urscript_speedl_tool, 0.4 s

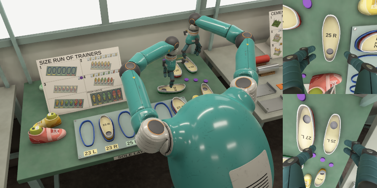R 281 915 1352, 0 100 0, 86 0 51, 73, tips 0 -46 146, 12 45 147, -12 45 147. L 134 932 1135, -1 100 0, 16 0 -99, 74, tips 0 46 145, 12 -45 147, -12 -45 146. Base. Camera 1015, -1 67 74, 100 2 0

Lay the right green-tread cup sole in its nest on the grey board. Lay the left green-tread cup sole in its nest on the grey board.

speedl(in_tool([0.044, 0.039, 0.057, -0.01, -0.02, 0.41]), a=5) # right
rq_move(105) # right
set_thumb([0.000, 0.000, 0.000]) # right
set_index([0.000, 0.000, 0.000]) # right
set_middle([0.000, 0.000, 0.000]) # right
speedl(in_tool([0.007, -0.006, 0.012, 0.00, 0.00, 0.03]), a=5) # left
rq_move(105) # left
set_thumb([0.000, 0.000, 0.000]) # left
set_index([0.000, 0.000, 0.000]) # left
set_middle([0.000, 0.000, 0.000]) # left
set_base([0.000, 0.000, 0.000])
